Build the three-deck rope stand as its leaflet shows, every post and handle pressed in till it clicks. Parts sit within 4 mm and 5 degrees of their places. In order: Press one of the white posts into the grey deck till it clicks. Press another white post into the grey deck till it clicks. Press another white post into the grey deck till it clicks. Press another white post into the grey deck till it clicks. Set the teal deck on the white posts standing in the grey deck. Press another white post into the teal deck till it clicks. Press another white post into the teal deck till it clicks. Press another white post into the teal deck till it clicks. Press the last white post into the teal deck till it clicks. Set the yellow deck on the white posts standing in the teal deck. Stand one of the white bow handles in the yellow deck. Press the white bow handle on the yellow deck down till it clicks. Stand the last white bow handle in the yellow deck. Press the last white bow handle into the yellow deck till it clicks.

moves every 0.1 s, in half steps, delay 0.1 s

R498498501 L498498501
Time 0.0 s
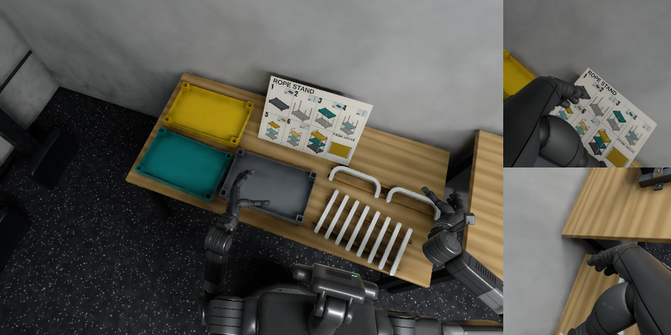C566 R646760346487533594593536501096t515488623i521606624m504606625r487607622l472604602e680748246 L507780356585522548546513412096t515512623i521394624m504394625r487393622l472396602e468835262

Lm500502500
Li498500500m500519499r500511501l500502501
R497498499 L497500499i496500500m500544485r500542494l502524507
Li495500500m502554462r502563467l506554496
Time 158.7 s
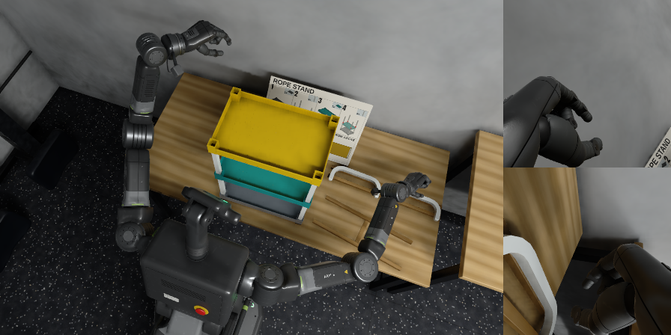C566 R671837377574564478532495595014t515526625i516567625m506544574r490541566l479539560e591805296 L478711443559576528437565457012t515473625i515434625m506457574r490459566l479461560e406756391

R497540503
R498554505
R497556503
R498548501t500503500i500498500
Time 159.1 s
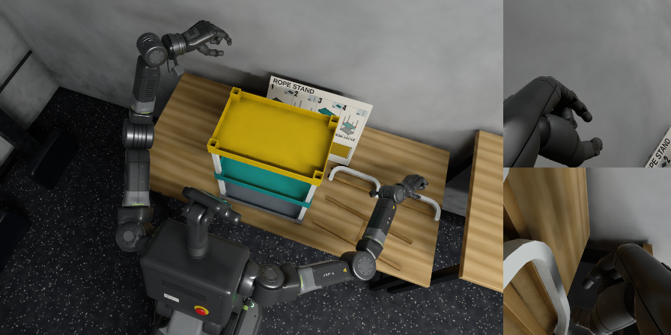C566 R671845378574564478532495595014t515526625i516567625m506544574r490541566l479539560e589808298 L479711443559576528437565457012t515473625i515434625m506457574r490459566l479461560e406756391

R497532499t500506500i500496500
R497518499i500496500
Rt500505500i500495500
Rt500505500i500495500
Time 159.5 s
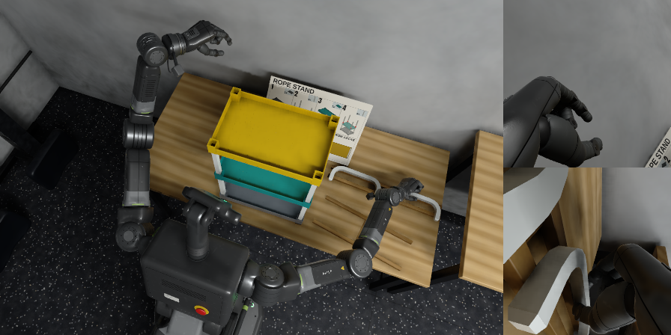C566 R671853379574564478532495595008t515531625i516564625m506544574r490541566l479539560e588812299 L479711443559576528437565457012t515473625i515434625m506457574r490459566l479461560e406756391

Rt500500499i500495500
Rt500502499i500498499
Rt501507498i501495498r500500499l500500499
R497494499t501512497i501492497m500500497r500500497l500500497
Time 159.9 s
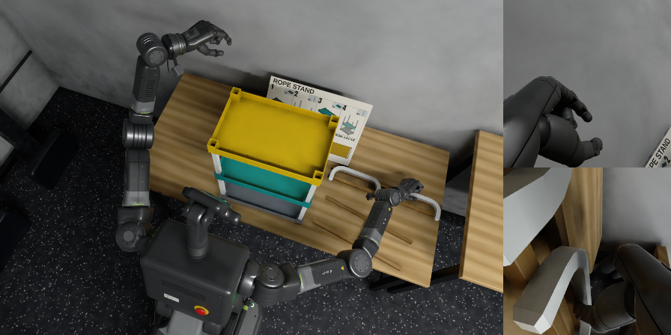C566 R671854379574564478532495595006t515531624i516560626m506544574r490541566l479539560e588812299 L479711443559576528437565457012t515473625i515434625m506457574r490459566l479461560e406756391

R497480499t501508498i501495499
R497462499t501506499i501496499m500500497r500500497l501500497
R496440499m500500497r500500497
R489424504503498501500t500505499m500500497l500501498
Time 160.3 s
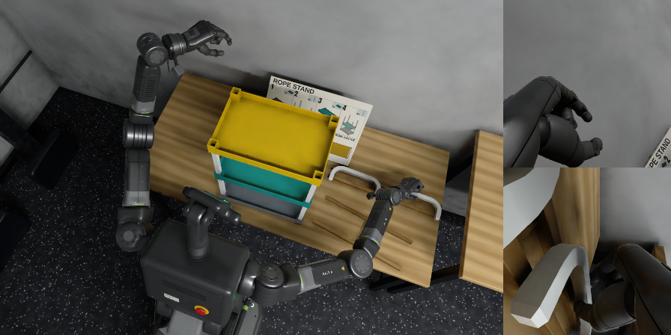C566 R671851379574564479532495595004t515533624i516560625m506544571r490540563l479539557e588811299 L479711443559576528437565457012t515473625i515434625m506457574r490459566l479461560e406756391

R468396511504498505500m500500497r500501498
R448372521506496506500
R433356528509496507500t500506498r500501499l500501499e511456500
R432360528510496509500t500507498i500494498m500500499r500501498e507456513
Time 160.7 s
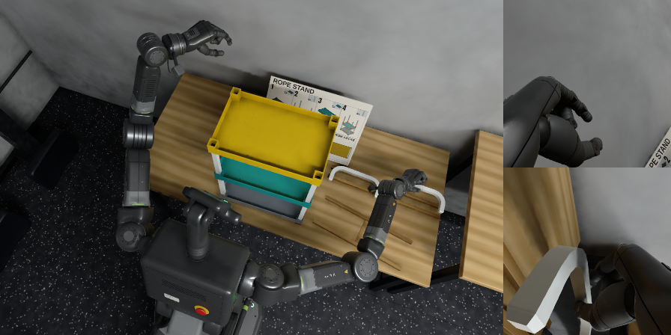C566 R665831381572567482531493595004t515533625i516560625m506544567r490541560l479540555e591805296 L479711443559576528437565458012t515473625i515434625m506457574r490459566l479461560e406756391

R431360527508496512500t500508498i500492498m500500498l500501498e502458523
R431364527510494511500t500509497i501491497m500500497r500501498e499460532
R434368523512492511500t500506498i501495498
R438372518514492510500t500505499m500500499
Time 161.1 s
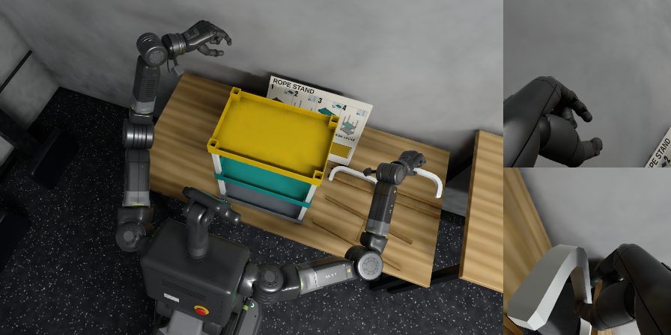C566 R651803388568573489528488595004t515533624i516560625m506545565r490542558l478541553e592796299 L479711443559576528437565457012t515473625i515434625m506457574r490459566l479461560e407756391

R440372511517488511500m500500501r500500501l501500501
R441370506520484510500i500496499m500500502r500499501l501499501
R444368497527478510500
R445368488532474512500
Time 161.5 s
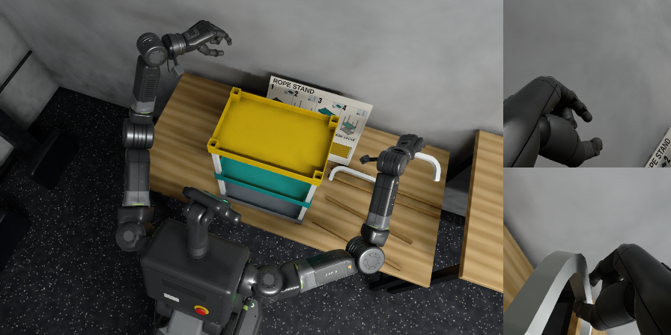C566 R639778391563578504521479595004t515533625i516560625m506544565r490542559l479541553e591788303 L479711443559576528437565457012t515473625i515434625m506457574r490459566l479461560e407756391

R448370474539468514500i501495499e507472478
R444374469544464516500t500507498i501493499
R435382466549464519500t500508497i501492498m500500499r500501499l500501499
R422392470553466524500t501509497i501491497m500500498r500501498
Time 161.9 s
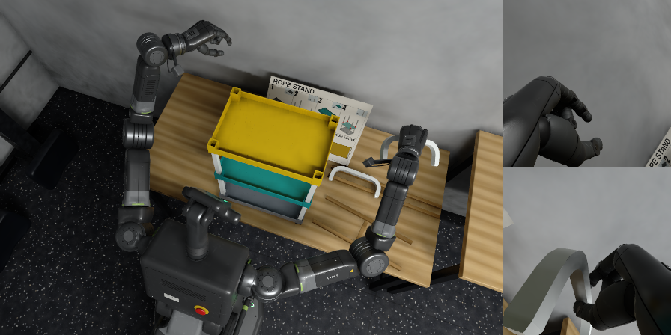C566 R628752388551578537504455589004t515533625i516560625m506544566r490542559l479540553e593783299 L479711443559576528437565458012t515473625i515434625m506457574r490459566l479461560e407756391

R410406474554468527500t501510497i501490497l500501498
R402418480553468530500t501512497m500500498r499501498
R393428481551466531500
R391436479551466531500i502490496
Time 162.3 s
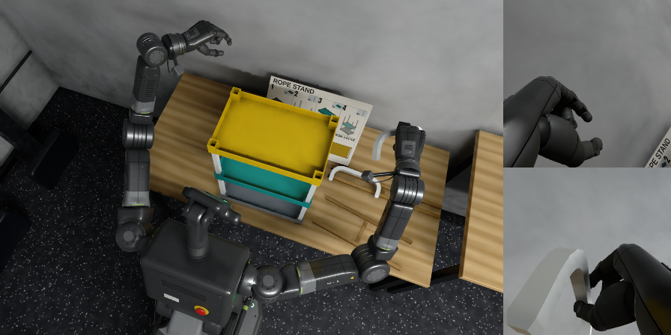C566 R609732385525564573496425566004t515534624i516560625m506545564r490543557l478542552e594786296 L479711443559576528437565457012t515473625i515434625m506457574r490459566l479461560e407756391

R389446476552466526500
R387452474553464524500
R384458471553462519500
R385466469554462515500
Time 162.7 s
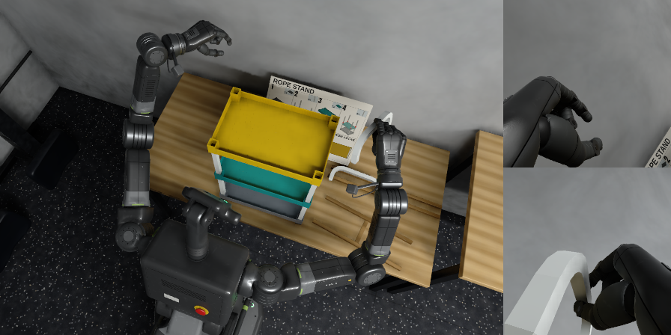C566 R586719381495534594500406534003t515534625i516560625m507545563r490543556l478542551e593796295 L479711443559576528437565457012t515473625i515434625m506457574r490459566l479461560e407756391

R393478468550466510500
R409490471542470506500
R436506480530478500500
R459516487519484500500
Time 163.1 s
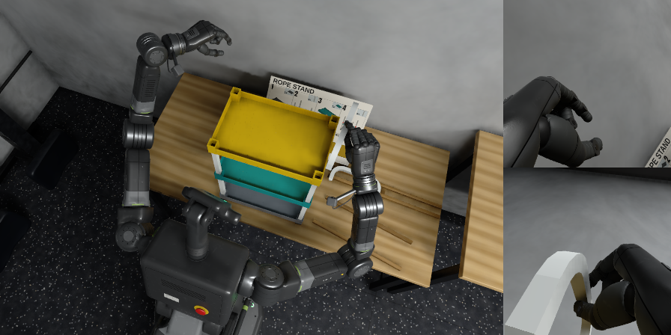C566 R564713374470499595503400500003t515534625i516560625m507545563r490543556l478542551e587810303 L479711443559576528437565457012t515473625i515434625m506457574r490459566l479461560e407756391

R476516493t502510497i501492498m500501499
R487510498504496499500t501506498i500495499
R494504500t501505498i500496499m500500502r500499501l500500501
Rm500499503r500499502l501499502
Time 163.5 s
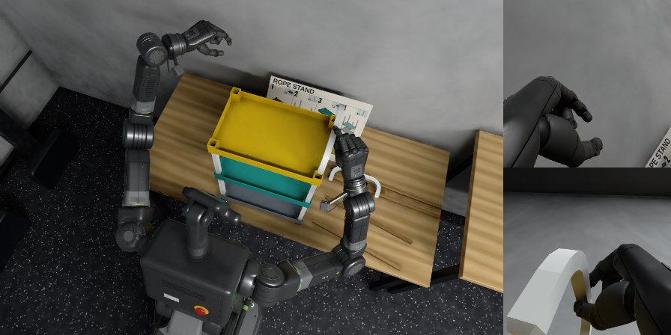C566 R558716373463491593503400492004t515534624i516560625m507545562r490543556l478542551e584816304 L479711443559576528437565457012t515473625i515434625m506457574r490459566l479461560e407756391

R497498499m500499503
Rt501505499r500500502
hold
hold
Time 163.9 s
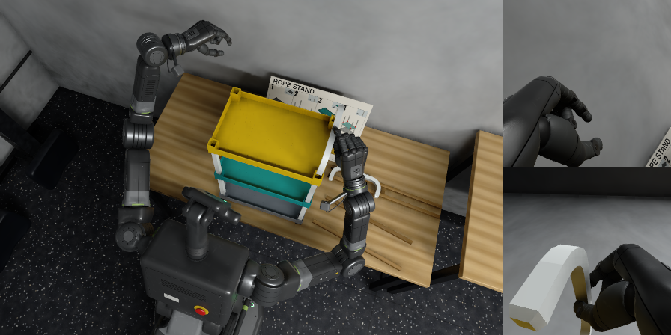C566 R558716373463491592503400492004t515533624i516561625m507544566r490542559l479541553e584817304 L479711443559576528437565457012t515473625i515434625m506457574r490459566l479461560e407756391

hold
R497500497
hold
hold
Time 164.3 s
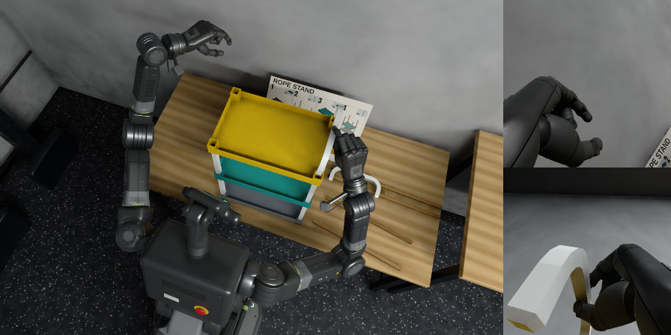C566 R558717373463491593503400492004t515533624i516560625m507544566r490542559l479541553e584817304 L479711443559576528437565457012t515473625i515434625m506457574r490459566l479461560e407756391

hold
R495500498499500498500
R495504498497498497500
R495510498496498495500
R497514497497498497500
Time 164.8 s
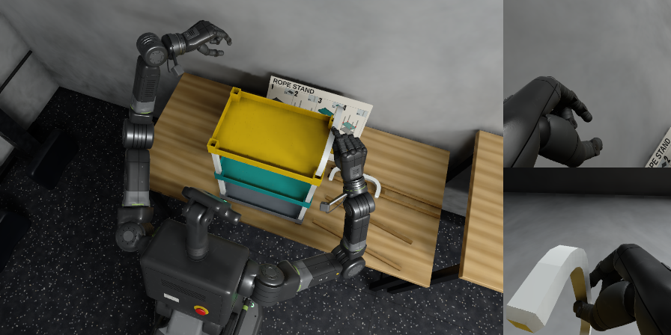C566 R558718373462493592502400493004t515533624i516560625m507544566r490542559l479541553e584817303 L479711443559576528437565457012t515473625i515434625m506457574r490459566l479461560e407756391

R497522497
R497526499
R496524499499500498500
R496518499
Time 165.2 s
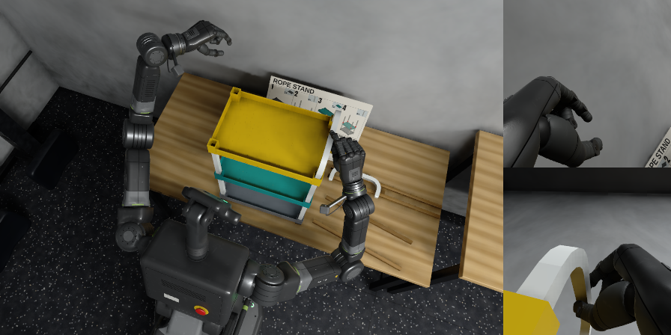C566 R558723373462494592501400494004t515533624i516560625m507544566r490542559l479541553e584820301 L479711443559576528437565457012t515473625i515434625m506457574r490459566l479461560e407756391

hold
hold
R497498499
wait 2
R497502499t500502499i501497499
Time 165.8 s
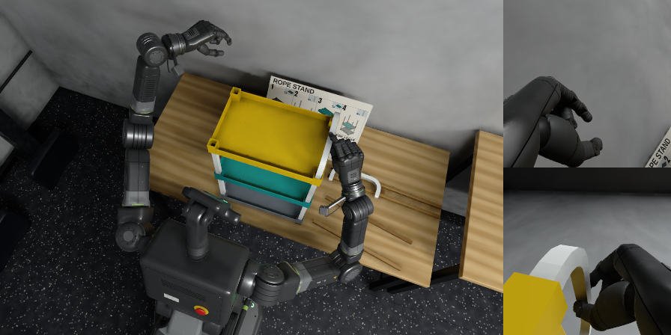C566 R557725373462495592500400494004t515533624i515561625m507544566r490542559l479541553e583822300 L479711443559576528437565457012t515473625i515434625m506457574r490459566l479461560e407756391

R497504497t500499500i500499500
Ri500501500
R497500499t500497500
Rt500497500i500500499
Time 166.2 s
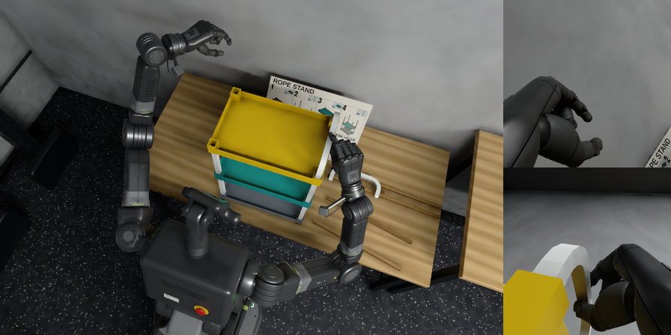C566 R557725372462495592500400494006t515533624i515564626m507544566r490542559l479541553e583823300 L478711443559576528437565457012t515473625i515434625m506457574r490459566l479461560e407756391

R501498497t500496500i500501499
R513498493t500493500i500505499m500500502r500500502l500500502
R526496489i500506499m500501504r500498503l500498503
R539494484i500504500r500498504l501498503
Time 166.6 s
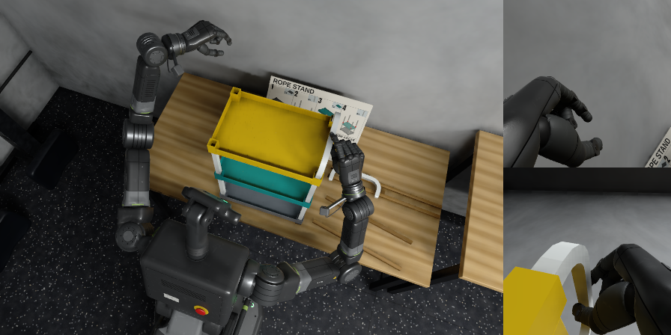C566 R558726372462495592500400495012t515528624i515567625m507544566r490542560l479541554e582823300 L478711443559576528437565457012t515473625i515434625m506457574r490459566l479461560e407756391

R541486483i500501500m500499505r500498503l501499503
R525462487496500495500m500499504r500500502
R501434496495500491500i500499500m500499504r500500502
R481426511492502490500r500500502l500500501
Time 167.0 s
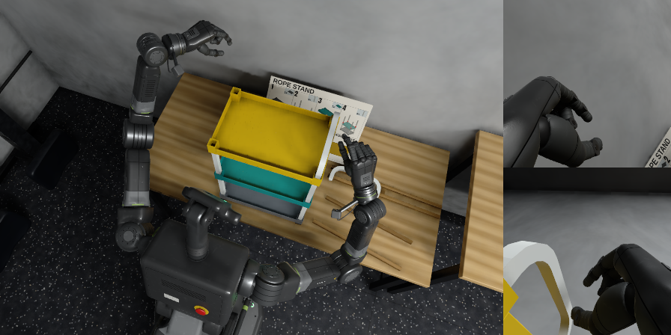C566 R566723370461496592499400495017t515525624i515570625m507544572r490540564l479539558e584821300 L479711443559576528437565457012t515473625i515434625m506457574r490459566l479461560e407756391

R468434530492502490500l500500501
R451446553492504490500l500500501
R437458569493504492500
R441480561495502493500
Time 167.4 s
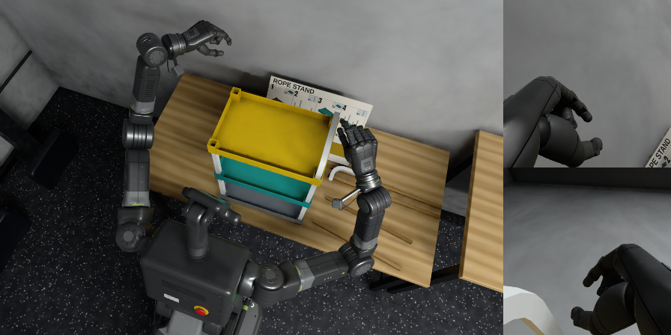C566 R561710376462504593492400501017t515524624i515570625m507543574r490540566l479539559e589804304 L479711443559576528437565457012t515473625i515434625m506457574r490459566l479461560e407756391

R455500539
R475512519499500498500
R487516507
R495524504
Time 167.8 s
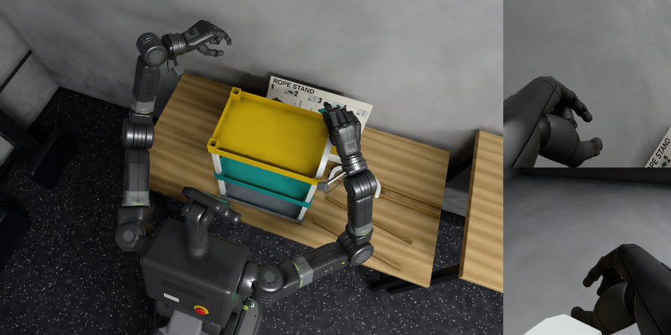C566 R552709385463508593489401504017t515524624i515570625m507543574r490540566l479539559e587799311 L478711443559576528437565457012t515473625i515434625m506457574r490459566l479461560e407756391

R496532506497500499500
R497532510496500499500
R497538516494500500500t500494501
R498536518t501490501
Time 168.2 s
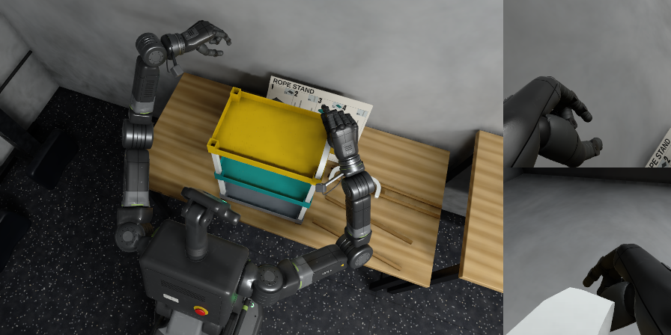C566 R551713386464509593488401505009t514532623i515570625m507543574r490540566l479539559e587802310 L478711443559576528437565458012t515473625i515434625m506457574r490459566l479461560e407756391

Rt502485502
R500518513503500503500t502481502
R500504506508500504500t503478502
R500492500t503477501
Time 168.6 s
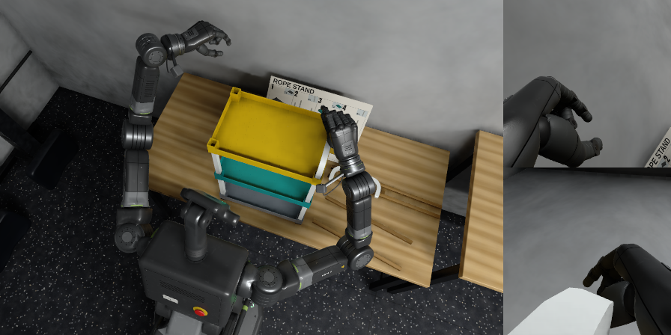C566 R551714386464513592487401509006t514536623i515570625m507543574r490540566l479539559e588801309 L478711443559576528437565457012t515473625i515434625m506457574r490459566l479461560e407757391

R499484496510500505500t502479500
R498480494t501484499
R499480492
R499484492t500495500
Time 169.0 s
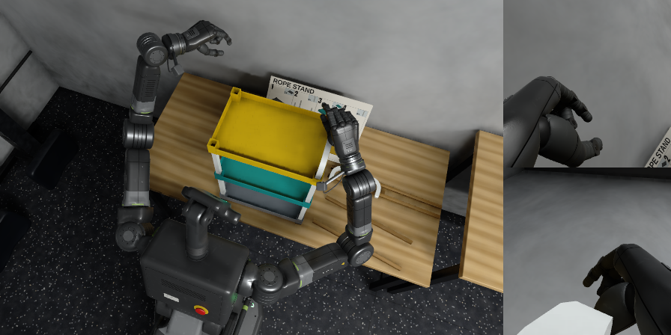C566 R551711386464511593488401507026t517516624i515570625m507543574r490540566l479539559e587800311 L478712444559576527437565457012t515473625i515434625m506457574r490459566l479461560e407756391

R498490494504500501500t499507500
Rt499512500
Rt499511500
Rt499507500
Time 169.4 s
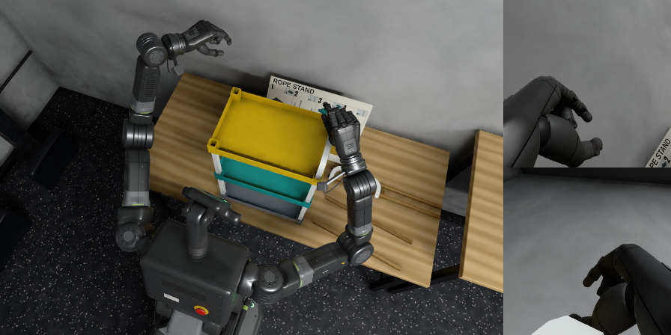C566 R552709385464508593488401504024t516517624i515570625m507543574r490540566l479539559e587799311 L478711443559576528437565458012t515473625i515434625m506457574r490459566l479461560e407756391

hold
hold
R500494494t500502500i500498500
R507490489i500499500
